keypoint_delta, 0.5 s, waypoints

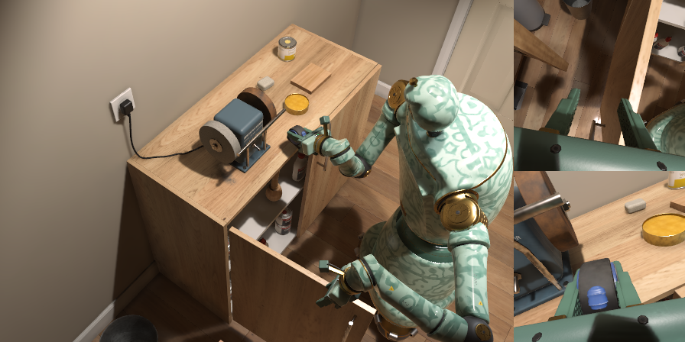R 156 1287 1189, -62 34 71, 77 7 64, 32. L 217 1323 609, -37 92 14, 53 8 84, 50. Camera 1715, 2 78 62, 100 -2 0

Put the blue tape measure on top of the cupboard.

R462514573556510544512503499 L500500500
